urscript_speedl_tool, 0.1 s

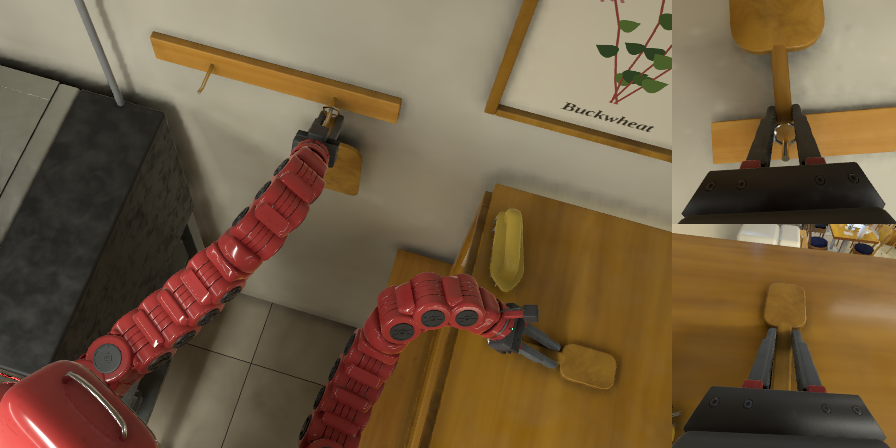R 425 1449 377, 78 59 -24, -29 0 -96, 23. L 21 1372 821, 25 49 83, -96 0 29, 23. Camera 2834, 2 92 40, 100 -2 0

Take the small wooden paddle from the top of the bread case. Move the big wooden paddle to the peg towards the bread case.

speedl(in_tool([0.000, 0.000, 0.000, 0.00, 0.00, 0.00]), a=5) # right
rq_move(255) # right
speedl(in_tool([0.000, 0.000, 0.000, 0.00, 0.00, 0.00]), a=5) # left
rq_move(113) # left
